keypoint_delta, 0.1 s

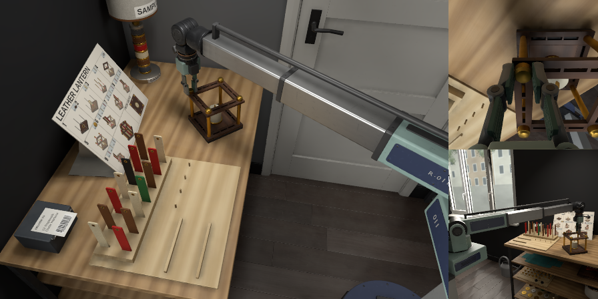R -118 760 999, 0 100 0, 83 0 56, 21. Base. Camera 917, 1 74 68, 100 -1 0

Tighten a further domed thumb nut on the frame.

R500500500505500511495500489
